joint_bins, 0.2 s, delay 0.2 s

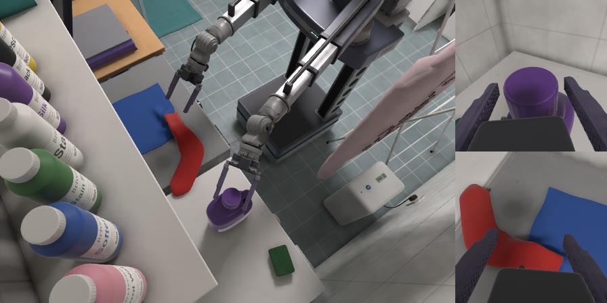R joints -17 89 109 0 -42 0, 793 55 1041, 71 22 -67, 29 -96 0, 80. L joints 17 117 121 -38 -26 42, 844 485 1118, 78 53 -34, 56 -83 0, 80. Torso joints 711. Camera 975 641 1963, -23 -32 -92, -83 55 2

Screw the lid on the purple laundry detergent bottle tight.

128 128 128 128 128 128 255 128 128 128 128 128 128 127 128
